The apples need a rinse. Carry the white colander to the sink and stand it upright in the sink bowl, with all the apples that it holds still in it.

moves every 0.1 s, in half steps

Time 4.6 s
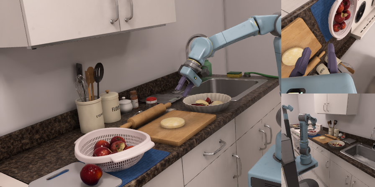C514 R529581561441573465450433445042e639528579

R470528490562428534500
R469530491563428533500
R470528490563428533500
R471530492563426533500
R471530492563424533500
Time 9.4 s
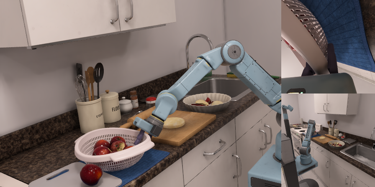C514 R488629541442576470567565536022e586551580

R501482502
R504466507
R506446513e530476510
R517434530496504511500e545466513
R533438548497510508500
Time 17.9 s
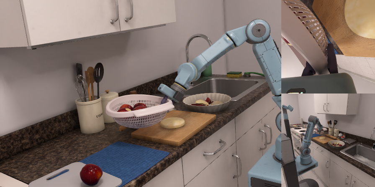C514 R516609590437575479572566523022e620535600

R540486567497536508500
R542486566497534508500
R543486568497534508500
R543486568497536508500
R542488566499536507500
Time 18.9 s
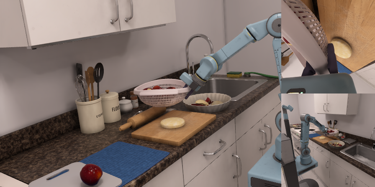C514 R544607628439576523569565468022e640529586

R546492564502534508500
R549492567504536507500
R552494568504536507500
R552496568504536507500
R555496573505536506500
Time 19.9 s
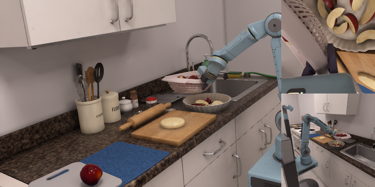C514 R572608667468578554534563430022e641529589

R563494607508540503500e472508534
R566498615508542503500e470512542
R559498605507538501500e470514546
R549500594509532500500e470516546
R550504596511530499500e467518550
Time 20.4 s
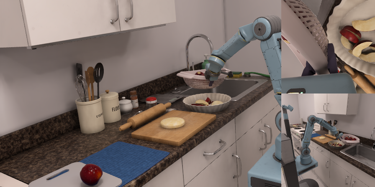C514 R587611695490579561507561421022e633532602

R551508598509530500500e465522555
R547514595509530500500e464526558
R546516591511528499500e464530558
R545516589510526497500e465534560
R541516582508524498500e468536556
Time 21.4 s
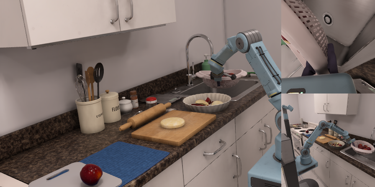C514 R607622733516580558475560424022e622547632

R505494511509502496500e487504502
R503492505e487502497
R501492502514500493500e487500493
R500492500516500492500e487498493
hold
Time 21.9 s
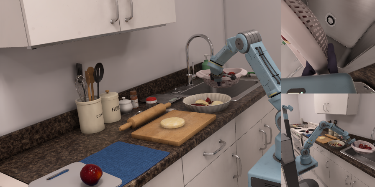C514 R607622735519577561476564427022e622548633

hold
R501492502512500496500
R501492502513500496500
R500492500511500495500
hold
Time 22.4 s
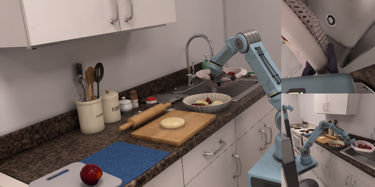C514 R607622735519576562477565428022e621548633

R501492502511500495500
hold
hold
hold
hold
R501490502
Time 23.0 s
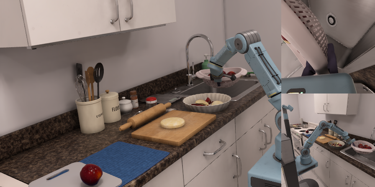C514 R607622735520575563477566428022e621548632

R502488504
R502488504
hold
hold
R502494508
R504498516
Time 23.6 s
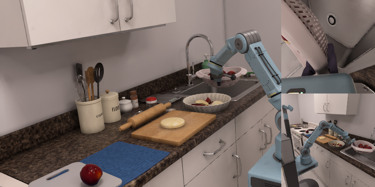C514 R608622735520575563478566428022e621548633

R506506530510502497500
R510516542
R514528555
R518540563
R519552564
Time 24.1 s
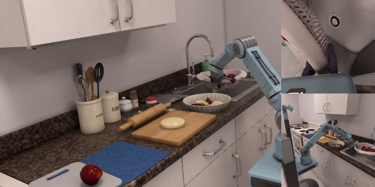C514 R610629746520575563477566428022e621556644

R519560560510502497500
R519566551
R520568544509504496500
R516568537
R515564530
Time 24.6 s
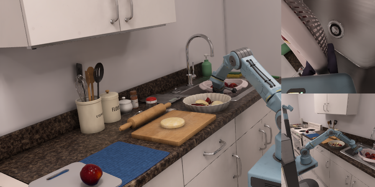C514 R615650761521575562476566429022e620572658

R513554521
R510544515
R505538511
R503532510
R504526507
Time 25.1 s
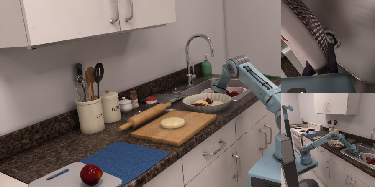C514 R618665764521575563476566429022e619582664

R503524505
R502518504
R502514504
R502512504
R501508502
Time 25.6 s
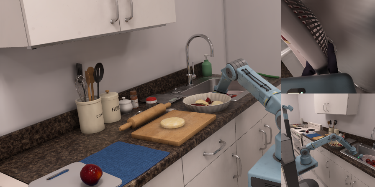C514 R618671765521575563476566429022e617587666

R501500502
R501498502
hold
hold
R499494498508500498500
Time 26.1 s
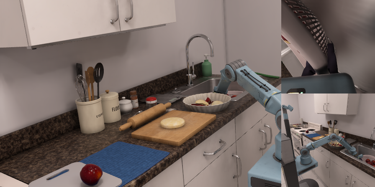C514 R618672765522574563476567430022e616587665

hold
hold
hold
hold
R499494498
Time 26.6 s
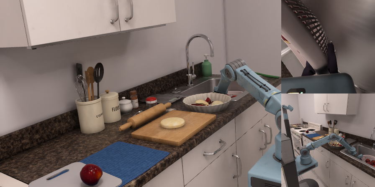C514 R618672764521574564476567430022e616587665

hold
hold
hold
hold
R502500504500500500520
hold
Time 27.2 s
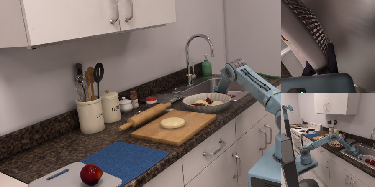C514 R618672764521576562476565428023e617586665

hold
hold
hold
hold
R497498499500500500500
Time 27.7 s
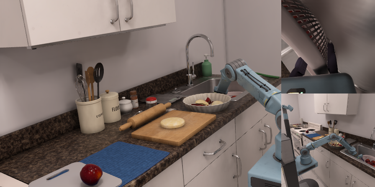C514 R618672764521574563476567429042e616586665

R496494496495500503500
R490484489488500504500
R483468475485500505500
R475450463481500507500
R477432462479500506500
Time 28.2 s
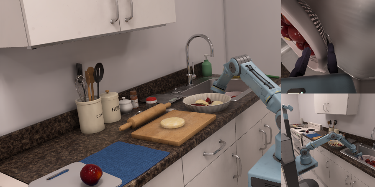C514 R614665759518582555474558423042e622579664

R479418468482500504500
R483404470490500503500
R488398468
R492396462
R495398453
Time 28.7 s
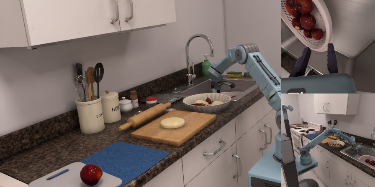C514 R610642751516586548472550418042e627564654

R497406445
R497414445
R496428448
R498448456
R501466470
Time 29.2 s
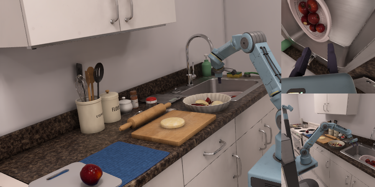C514 R609618736516586548472550418042e630549638

R503480483
hold
R499498498
hold
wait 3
R500502500
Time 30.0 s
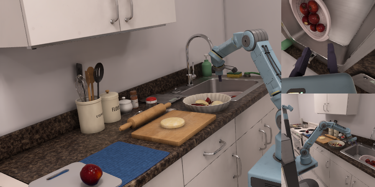C514 R609615733516586548472550418042e630547636

R499504498
hold
R500500500
hold
hold
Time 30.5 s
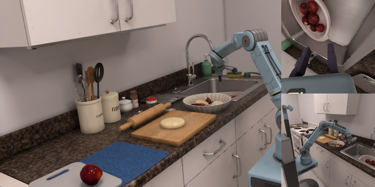C514 R609616733516586548472550418042e630547636

hold
hold
hold
hold
hold
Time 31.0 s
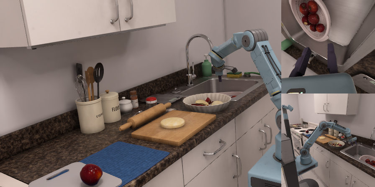C514 R609616733516586548472550418042e630547636

done
